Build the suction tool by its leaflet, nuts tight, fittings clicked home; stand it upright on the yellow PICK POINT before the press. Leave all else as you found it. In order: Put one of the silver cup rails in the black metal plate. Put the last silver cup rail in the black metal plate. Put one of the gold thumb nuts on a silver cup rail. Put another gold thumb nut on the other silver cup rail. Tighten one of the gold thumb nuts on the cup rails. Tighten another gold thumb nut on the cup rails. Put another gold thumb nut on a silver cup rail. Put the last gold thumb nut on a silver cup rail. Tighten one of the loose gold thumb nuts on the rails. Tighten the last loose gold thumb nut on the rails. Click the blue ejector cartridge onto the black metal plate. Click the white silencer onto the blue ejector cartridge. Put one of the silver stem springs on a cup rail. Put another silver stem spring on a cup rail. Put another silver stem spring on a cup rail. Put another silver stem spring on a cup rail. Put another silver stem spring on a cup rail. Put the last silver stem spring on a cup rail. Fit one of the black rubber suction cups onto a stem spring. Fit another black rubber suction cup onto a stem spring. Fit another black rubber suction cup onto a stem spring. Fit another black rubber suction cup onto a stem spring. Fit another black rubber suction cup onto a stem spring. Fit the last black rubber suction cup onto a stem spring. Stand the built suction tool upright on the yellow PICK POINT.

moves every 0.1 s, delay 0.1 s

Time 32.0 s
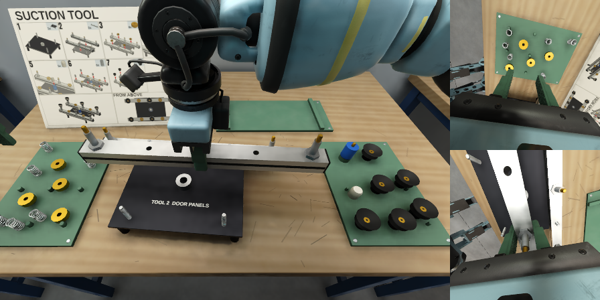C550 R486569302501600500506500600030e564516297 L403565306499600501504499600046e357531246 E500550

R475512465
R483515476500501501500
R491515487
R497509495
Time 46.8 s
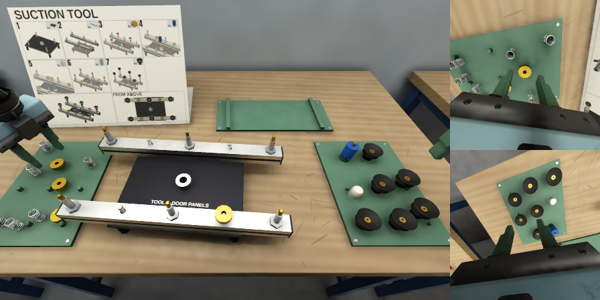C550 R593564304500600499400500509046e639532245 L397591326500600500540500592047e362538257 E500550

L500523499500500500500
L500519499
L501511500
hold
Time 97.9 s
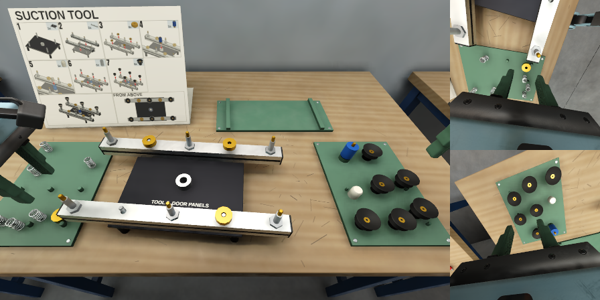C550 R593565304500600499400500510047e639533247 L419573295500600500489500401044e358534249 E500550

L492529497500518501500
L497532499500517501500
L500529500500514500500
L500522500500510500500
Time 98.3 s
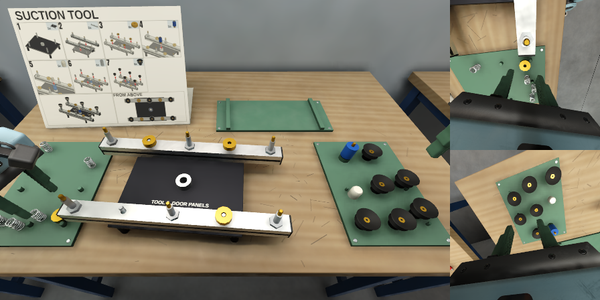C550 R593564304500600499400500510047e639533247 L415585294499600500462500407044e356538244 E500550

L500513500500506500500
L500505500
L500501500
hold
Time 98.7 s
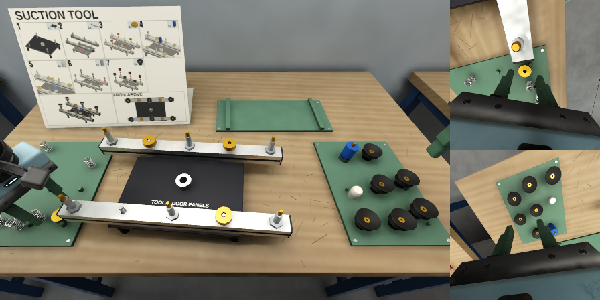C550 R593564304500600499400500510047e639533247 L415591294500600500453500412044e356540243 E500550

hold
L500510500
L500520500
L500523500
L500519501
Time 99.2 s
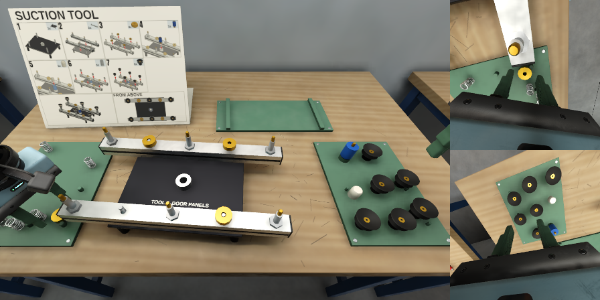C550 R593564305500600499400500510047e639533247 L415596294500600500453500412044e356541243 E500550

L500511500
L500503500
hold
L499500500500500500460
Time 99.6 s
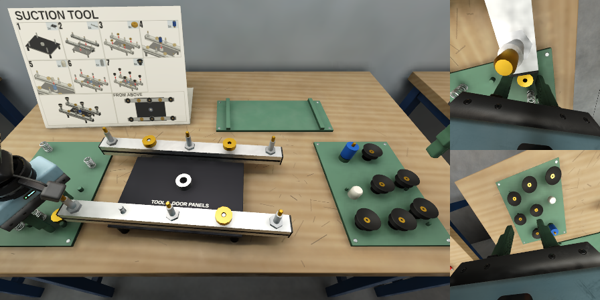C550 R593564304500600499400500510047e639533247 L415601294500600500453500412044e356542243 E500550

L500500500500500500460
L500500500500500500461
hold
hold
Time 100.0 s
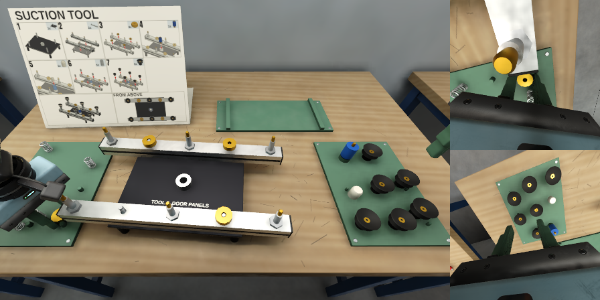C550 R593564304500600499400500510047e639533247 L415601294500600500453500412029e356542243 E500550

hold
R488500502500496500497 L500490500500499500500
R475500505500492500500 L500480500500497500500
R462500509500489500500 L500475500500492499500
R453500511500487500500e481495536 L500473500500486500500e500490501
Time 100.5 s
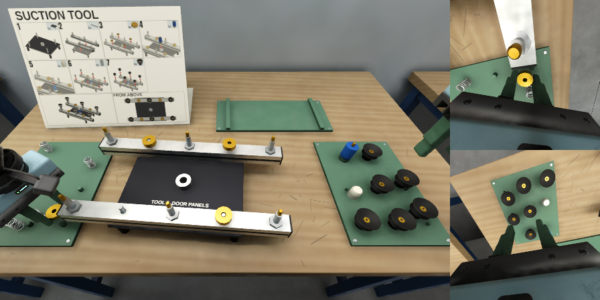C550 R586565306500600499400500502044e637533251 L415595294500600500456500410029e356541243 E500550

R448500512500485500500e476493539 L500471500500483500500
R447500512500484500500 L501470500500483500500
R447500512500484500500 L503473500499482500500
R446500512500484501500e465492537 L505475500499482500500
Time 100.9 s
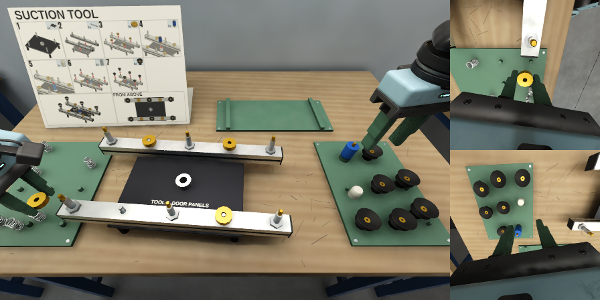C550 R563564311501600499402500479044e627531267 L415583294500600501480500402029e356537243 E500550

R446500512500485501500e465486532 L508478500500482500500
R446500511501485500500e461489531 L511480499500482500500
R446500512501484500500e457492530 L514483498500482500500
R446501512500484501500 L517486498500482500500
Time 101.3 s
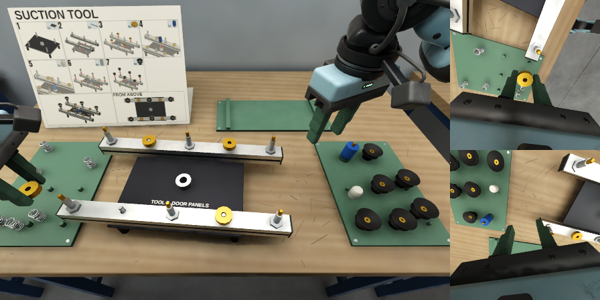C550 R540564316501600499410500457044e611527282 L419573293500600500507500400029e357535247 E500550

R447501512500486501500 L520489498500482499500
R447503512501486500500 L522492498500482499500
R447507512501485500500 L526495497500482500500
R450512511500484501500 L529497497500482500500e515492525
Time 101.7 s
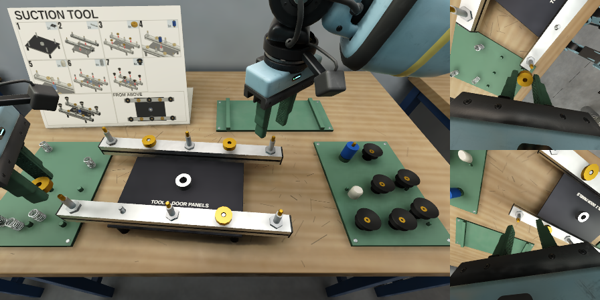C550 R516565321501600499422500438044e591526293 L428569292500600500534500406029e361533254 E500550

R461517509500484501500 L532499497500482500500e516493526
R472521507501484500500 L534501497500482499500e519494527
R485520504501487500500 L533503497500482499500e519493525
R494516502500491501500 L530505497500482500500
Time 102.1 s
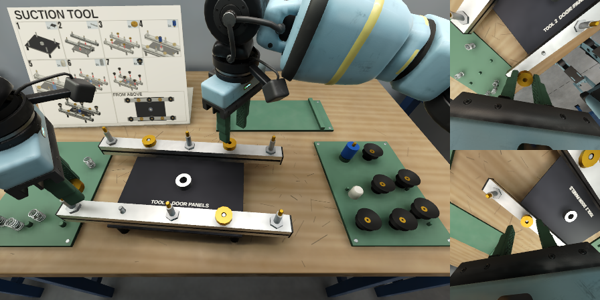C550 R501573324501600499438499421044e574529298 L442569291500600501558501418029e368529266 E500550

R499508501500496501500 L525508497500482500500
R500503500 L520510497500482499500
L514512498500483499500
L509513499500484500500
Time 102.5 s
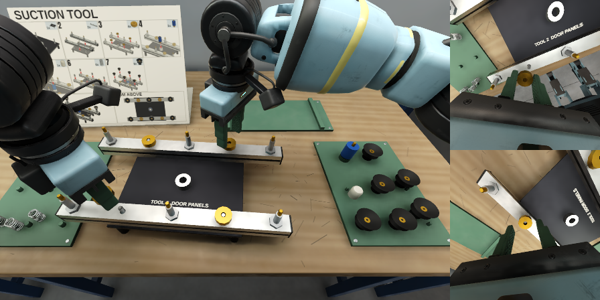C550 R500576324500600499443499418044e573531298 L452573289500600501578501437029e375528274 E500550

L505511500500488500500
L502508500500492499500
L500504500500496499500
L500501500
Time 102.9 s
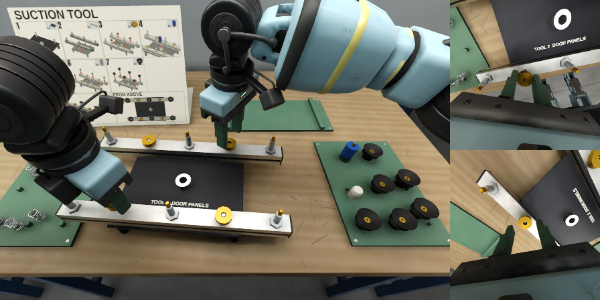C550 R500576324500600499443499418044e573531298 L454577289500600501587500450029e377530276 E500550

hold
hold
R500505500 L500505500
R500510500 L500511499
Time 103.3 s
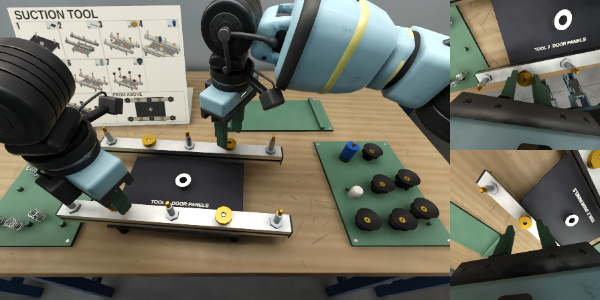C550 R500576324500600499443499418044e573531298 L454577289500600501587500450029e377530276 E500550

R500511500 L500513499
R500510500 L500511500
R500510500 L500507500
R500509500
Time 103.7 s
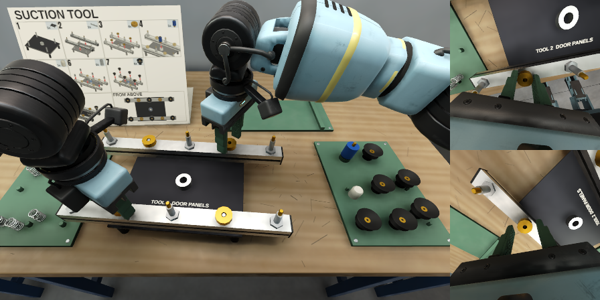C550 R500581324500600499443499418044e573533299 L454582289500600501587500450029e377533276 E500550

hold
hold
hold
R501500500501500500460
R501500500501500500460
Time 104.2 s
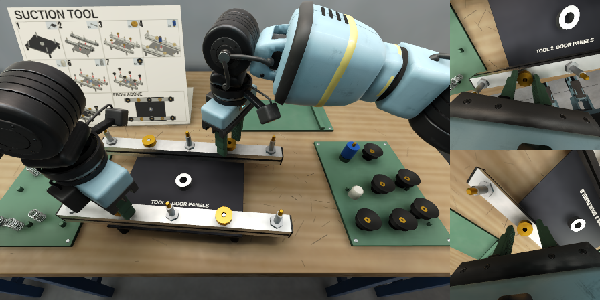C550 R500582324500600499443499418044e573535299 L454582289500600501587500450029e377533276 E500550

R500500500500500500462
hold
hold
hold
R500500500500512500500
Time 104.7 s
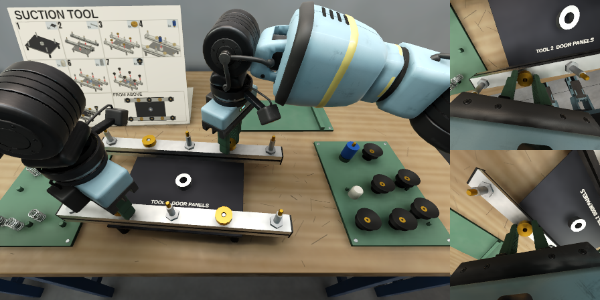C550 R500583324500600500442499418027e574535299 L454582289500600501587500450029e377533276 E500550

R500500500500533500500
R500500500500548500500e499496500
R500500500500553500500
R500500500500554500500
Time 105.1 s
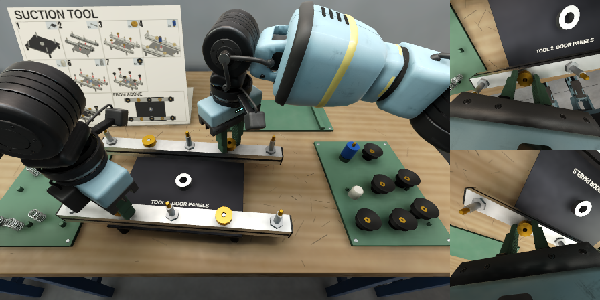C550 R500583324500600500414500449027e574534299 L454582289500600501587500450029e377533276 E500550

R500500500500554500500
R500500500500553500500
R500500500500554501500
R500500500500554501500e500495500 L500500499500511500500
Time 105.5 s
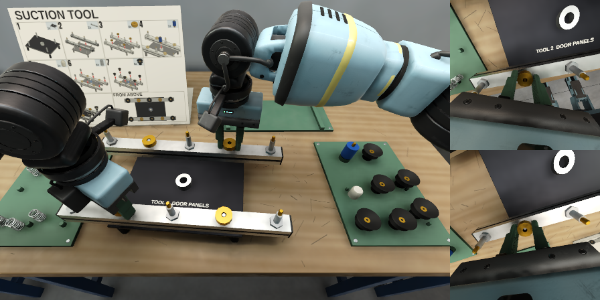C550 R500583324501600500403501526027e573534299 L454583289500600501587500450029e377533276 E500550

R500500500500554500500 L500500499500532501500
R500500500500554501500 L500500499500546501500e500502501
R500500500500554501500 L500500500500551500500
R500500500500554500500 L500500500500552500500e501500500
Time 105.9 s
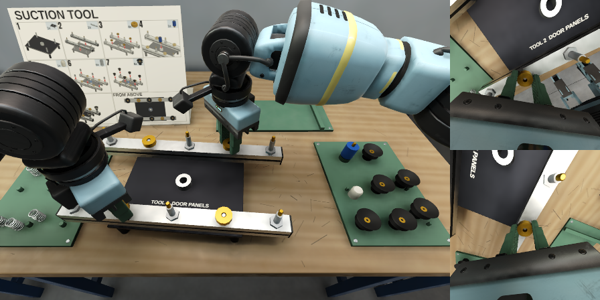C550 R500583324500600499452501588027e574532298 L454582289500600501561501421029e377534277 E500550

R500500500500554500500 L500500500500552501500
R500500500500554500500 L500500499500552501500
R500500500500553500500 L500500499500551500500
R500500500500554500500 L500500499500551500500
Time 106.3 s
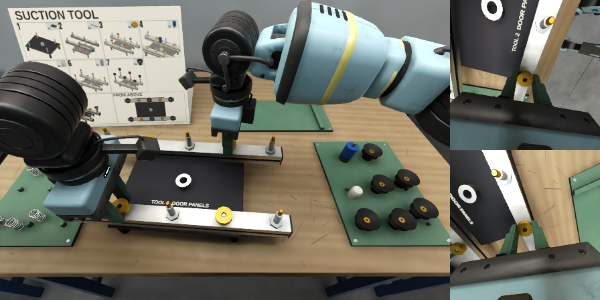C550 R500583324500600499530501595027e573532299 L454583289500600500488500401029e377535277 E500550

R500500500500554500500 L500500500500552500500e502501501
R500500500500554500500e499495500 L500500500500552500500
R500500500500554500500 L500500500500551500500
R500500500500554500500 L500500499500552500500
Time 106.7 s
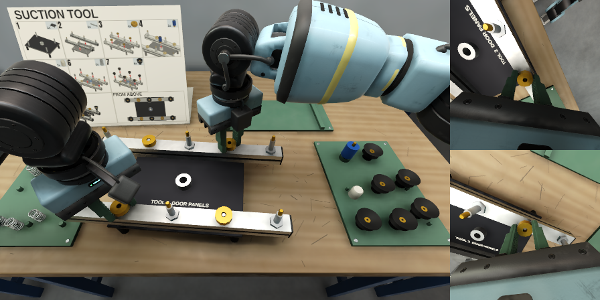C550 R500583324500600499589500545027e573531298 L454582289500600500423500437029e377536277 E500550

R500500500500554500500 L500500499500552500500
R500500500500554500500 L500500500500552500500e499502500
R500500500500554500500 L500500500500551500500
R500500500500554500500 L500500500500551500500
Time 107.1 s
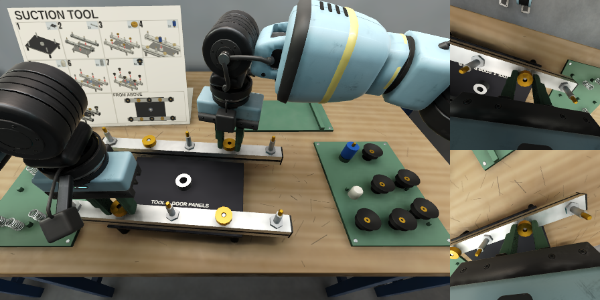C550 R500583324500600499594500466027e574530298 L454583289500600500400500509029e378537277 E500550

R500500500500554500500e500494499 L500500499500552500500e500500500
R500500500500554500500 L500500499500551500500
R500500500500554500500 L500500500500551500500
R500500500500542500500 L500500500500540500500
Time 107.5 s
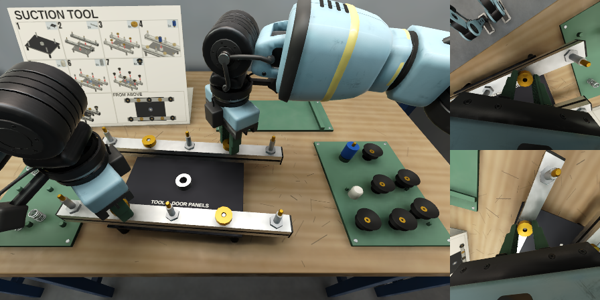C550 R500583324500600499532499405027e574528298 L454583289500600500441500581029e378538277 E500550

R500500500500520500500 L500500500500520500500
R500500500500505500500
hold
hold
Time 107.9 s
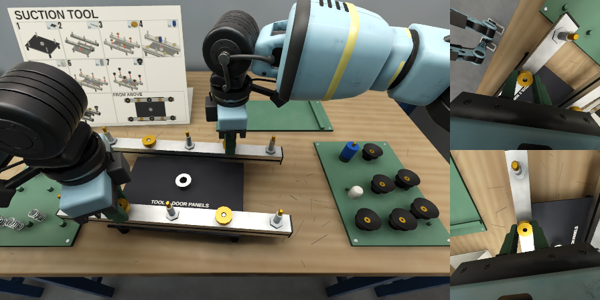C550 R500583324500600499504499400027e574528298 L454583289500600500465500594029e378539277 E500550

R500500500500500500511 L500500499500500500510
L500500500500500500509
L500500500
hold
